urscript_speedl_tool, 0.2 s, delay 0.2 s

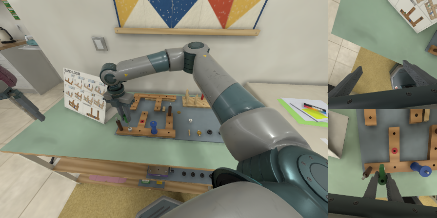R -206 454 402, 0 100 0, 96 0 -27, 23. L -568 337 271, 0 100 0, 88 0 47, 128. Base. Head -28 43. Camera 589, 0 69 73, 100 0 0

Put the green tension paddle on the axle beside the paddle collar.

speedl(in_tool([0.001, -0.001, 0.117, 0.00, 0.00, 0.00]), a=5) # right
rq_move(255) # right
speedl(in_tool([0.000, 0.000, 0.000, 0.00, 0.00, 0.00]), a=5) # left
rq_move(0) # left
set_base([0.000, 0.000, 0.00])
set_head([0.00, 0.00])
